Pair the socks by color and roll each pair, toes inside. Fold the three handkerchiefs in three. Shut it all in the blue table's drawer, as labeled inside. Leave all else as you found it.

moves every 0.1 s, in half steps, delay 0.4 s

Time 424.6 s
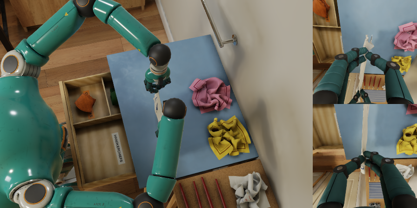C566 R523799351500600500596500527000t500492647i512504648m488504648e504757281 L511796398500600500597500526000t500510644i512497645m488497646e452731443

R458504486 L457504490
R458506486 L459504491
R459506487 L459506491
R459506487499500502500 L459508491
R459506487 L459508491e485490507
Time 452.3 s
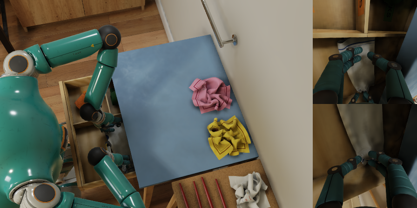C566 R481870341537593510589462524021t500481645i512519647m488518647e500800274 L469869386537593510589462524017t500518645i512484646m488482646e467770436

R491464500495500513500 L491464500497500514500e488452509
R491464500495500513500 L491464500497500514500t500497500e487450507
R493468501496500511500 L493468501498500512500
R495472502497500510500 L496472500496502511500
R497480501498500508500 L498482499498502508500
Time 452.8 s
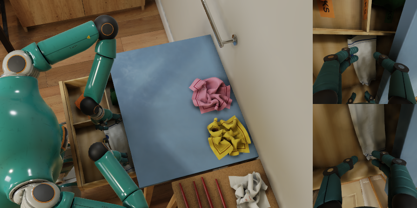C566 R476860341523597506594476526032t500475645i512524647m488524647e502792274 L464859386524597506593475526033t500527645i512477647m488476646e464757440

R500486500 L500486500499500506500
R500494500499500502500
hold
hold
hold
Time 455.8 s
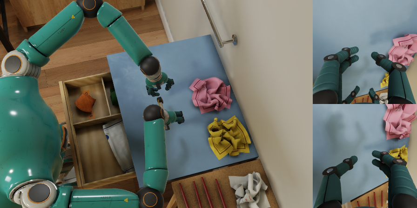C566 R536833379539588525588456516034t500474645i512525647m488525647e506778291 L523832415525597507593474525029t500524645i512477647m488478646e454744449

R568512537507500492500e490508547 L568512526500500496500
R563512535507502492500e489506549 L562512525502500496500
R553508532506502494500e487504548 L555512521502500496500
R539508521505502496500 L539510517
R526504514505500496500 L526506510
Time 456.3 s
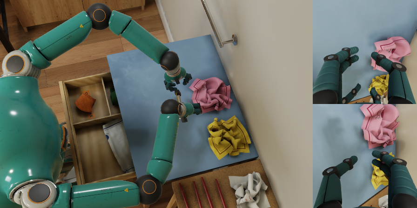C566 R555835390545584531586450512034t500474645i512525647m488525647e504781303 L543834423527596507592472525029t500524645i512477647m488478646e462755442

R512502507 L513504505
R504500502
hold
hold
hold
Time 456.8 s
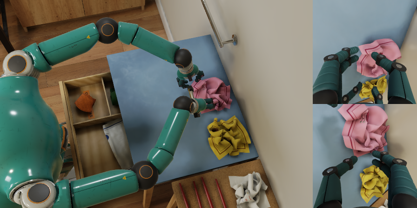C566 R566837396548581534584446509034t500474645i512525647m488525647e502782311 L554837427529595508592470525029t500524645i512477647m488478646e466762436

hold
R504504500 L502504501500498500500
R509508500 L504508502
R511514501501500498500 L506516506499496502500
R515520501 L508522507499492502500
R515524501501502498500 L507526504499492502500
R512524502 L505526503499492502500
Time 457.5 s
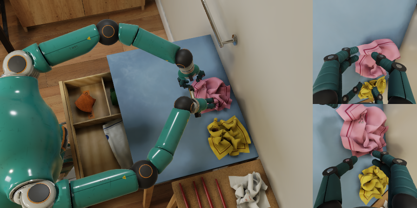C566 R567838396549580534583446509034t500474645i512525647m488525647e501783312 L555838427529595508592470526029t500524645i512477647m488478646e467763435

R507524504 L504524502
R505522503 L503522504
R504516502 L501516503
R502510501 L502510501
R502504501
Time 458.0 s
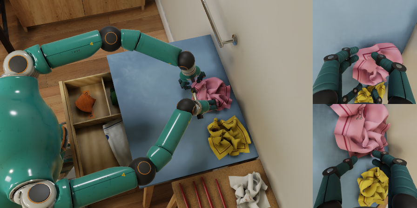C566 R571843396550580534583445508034t500474645i512525647m488525647e499787316 L557844429527596509590471532029t500524645i512477647m488478646e469769431

L500504500
Lm500499500
Lm500498501
hold
R500502500 L499504502499500506500
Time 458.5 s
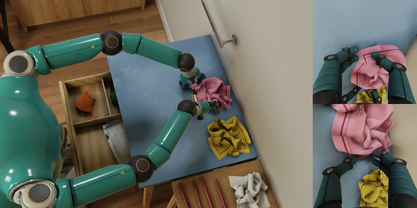C566 R572846397550580534583445508034t500474645i512525647m488525647e498788318 L557846429527596509590471532028t500524645i512478646m488478646e469771430

L496506500496500511500i500498500m500497501
R496504498497500501500t500499501 L492506498495500513500i500499500
R494504494496498503500t500498501 L490506497496500511500m500496501
R489502492497498505500 L487506495497500510500i500499501
R486502488496498507500 L484506496498500508500m500495502
R486502488493498508500t500496501 L482506495497500510500i500498501
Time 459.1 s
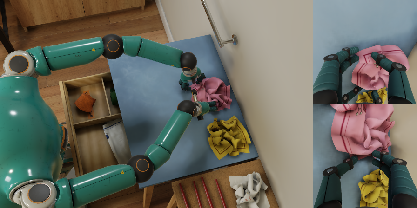C566 R571847397550580534583445509032t500476645i512525647m488525647e498788318 L556847429521597507592478532028t500524645i512478646m488479646e471774426

R483504489493498508500 L481506494496500511500m500494502
R482504488493498508500t500495501 L481508494496500511500
R483504486492498507500 L481508497497500510500i500498501m500494502
R489504492 L488506498499500506500
R495504497t500494501 L496506500i500498501
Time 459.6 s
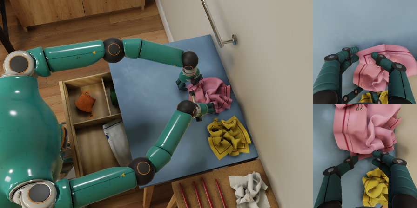C566 R567847394544584531586450512032t500476645i512525647m488525647e500787315 L552847427512599504594487533028t500524645i512478647m488478646e471775424

R498504499499500502500 Li500498500m500494501
Lm500494501
hold
Rt500494502
hold
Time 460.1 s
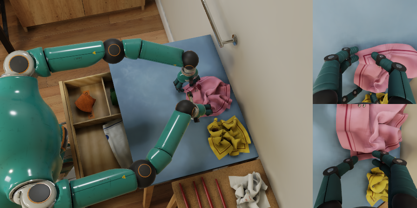C566 R564847392541587528587454515033t500475645i512525647m488525647e500787313 L549847427508600503594492533029t500524645i512477647m488477647e471775424

hold
R497504501t500493501 L497506501
R492506498498498504500 L494506499
R485506494495496504500 L491506500499502502500
R480506491494494506500 L488506498499504502500i500499500
R478506490492494507500 L486504497502504501500i500501500
R477506488492494507500 L485504499502504501500i500501500
R475506487492492507500 L485504499500504500500
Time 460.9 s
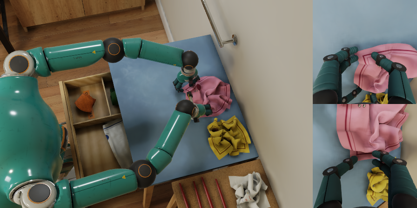C566 R564847392540587528588455516034t500474645i512525647m488525647e500786313 L549847427508600503594492533030t500524645i512476647m488477646e471775426

R476508485491492509500 L485504499499506502500m500496502
R479508484491492509500e505492496 L484504500499508502500
R479508484488490509500 L484504500500508500500
R479508480488490509500 L484504500500508500500
R479508480489490508500t500495502 L485504499499510502500m500497501
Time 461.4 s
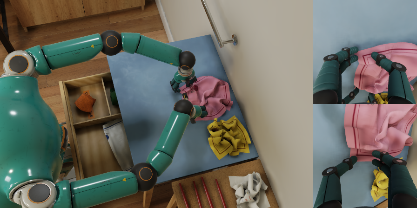C566 R558847389533591525589461524035t500473645i512525647m488525647e501786310 L545847426507600502595493530030t500524645i512477647m488476646e469771432

R482508479489490508500 L486504501502510501500
R480508478489490508500 L486504501502508501500
R481508476490490506500t500496501 L486504501500508500500
R483510477488490505500 L486504501500508500500
R484510480489490503500 L487504502500508500500m500497501
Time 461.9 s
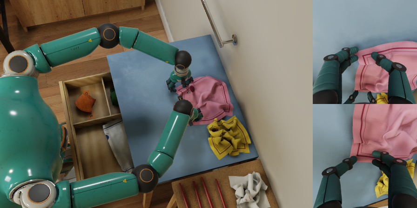C566 R551847384524595518589471534035t500473645i512525647m488525647e502784308 L541847426506600501597494523030t500524645i512477647m488476647e467768437

R487508482492492502500 L489504503499508502500
R491508484494494503500 L492504502
R494508490496496503500t500496501 L495504502502502501500
hold
R499506497
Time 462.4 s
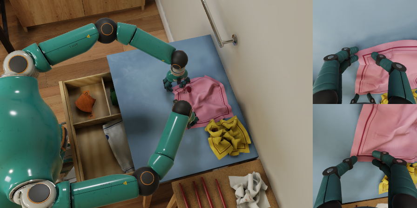C566 R546848379517598511587480545034t500473646i512525647m488525647e503783306 L537847426506600501599494515030t500524645i512477647m488477647e464766441

hold
hold
R501508503497490505500t500497501 L499504502500502500500
R503508504492482510500 L499504502499504502500m500498500
R502508505492478511500
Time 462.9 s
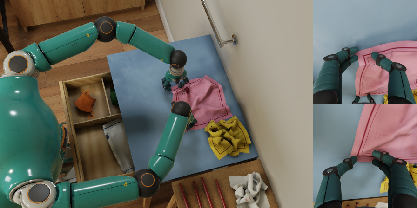C566 R545848376515598509586483548034t500473646i512525647m488525647e503783305 L536847426505600501599495513030t500524645i512477647m488477647e464766442

R502508505492478510500 L500504500501504503500
R500508504492478510500 L500504500501504503500
R500506504491480509500t500497500 Lm500498501
R500506504494488506500
R501504503t500498500
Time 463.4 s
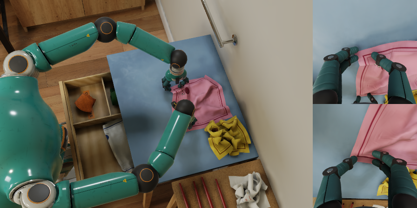C566 R544849377508600506581490558035t500473646i512525647m488525647e502783310 L536848427504600500599496511030t500524645i512477647m488477646e464767442

R500504500500498500500
Rt500500501
Rt500503500i500495500m500495500 Lt500497500i500504500m500502501
Rt500505500i500494500 L500504500499502502500t500496500i500505500m500504500
R500504500497500501500t500506500i500494500m500495500 L497504501i500505500m500505500
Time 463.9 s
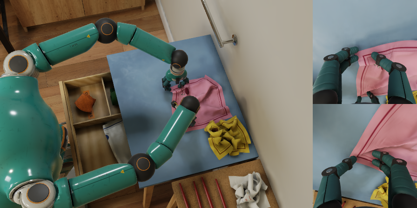C566 R544849377500600501573499568036t500472646i512525647m488525647e499783317 L536848426503600500600497510029t500524645i512477647m488477646e465767441

R499504497t500505500i500494500m500495500 L497504501501500503500t500496500i500505500m500505500
R497504496t500505500i500494500m500495500 L496504500t500496500i500505500m500504500
R498504495t500505500i500494500m500495500 L496504500501500503500t500496500i500505500m500504500
R497504496t500505500i500494500m500495500 L496504500t500496500i500505500m500504500
R496504495t500505500i500494500m500495500 L494504499t500496500i500505500
